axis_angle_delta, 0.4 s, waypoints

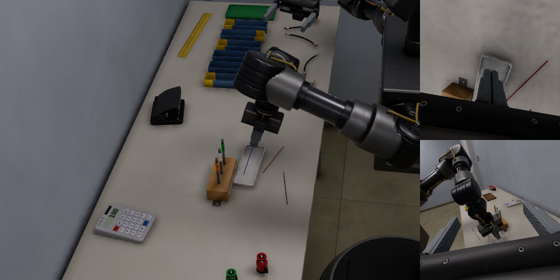R 413 -182 325, 33 94 -7, 94 -33 3, 110. L 477 34 45, 28 2 -96, -96 5 -28, 1. Camera 172 1575 1396, 21 -73 -65, -97 -21 -8

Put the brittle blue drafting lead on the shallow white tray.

right position: 0.0 0.0 0.0
left position: 0.1 0.1 -1.0; rotation: -0.98 0.05 0.20 0.3; gripper: 0.0
